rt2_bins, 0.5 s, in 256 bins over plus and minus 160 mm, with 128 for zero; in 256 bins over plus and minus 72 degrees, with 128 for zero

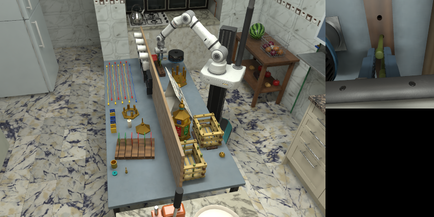R -17 -591 141, 1 0 -100, 60 -80 0, 14. Base. Camera 1992 410 1369, -69 -34 -64, -44 90 0

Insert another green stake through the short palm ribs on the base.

0 137 136 192 128 128 131 235 128 128 128
